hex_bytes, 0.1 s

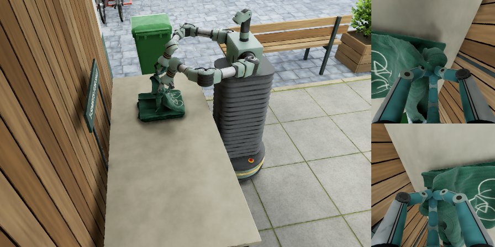R -252 1082 1844, -50 87 -8, 72 36 -59, 0, tips 0 -10 144, 6 4 142, -4 2 142. L -213 1083 1586, -49 87 -8, -48 -35 -80, 0, tips 0 10 143, 6 -4 142, -5 -2 142. Base. Camera 2117, -2 65 76, 100 4 0

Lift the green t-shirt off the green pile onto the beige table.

80480478E7FF80076CDEE8008008008008008008008008008117F4792803805892DF4800800800800800800800800800800800800
